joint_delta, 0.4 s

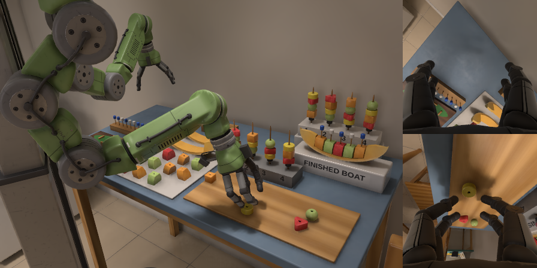R joints 3 -49 57 100 129 111 93, 387 -277 62, 28 -27 -92, 69 72 0, 41, tips 19 -28 146, 18 28 146, -18 28 146, -18 -28 147. L joints 45 -22 70 81 111 159 -133, 362 479 175, 15 14 -98, 94 -31 10, 126, tips 18 74 147, 18 -74 147, -18 -74 147, -18 74 147. Torso joints 714. Base. Camera 37 -910 583, 31 85 -43, 92 -38 -8

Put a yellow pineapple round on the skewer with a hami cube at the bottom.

R508524463480524456523501t500500500i500500500m500500500r500500500 B500500500
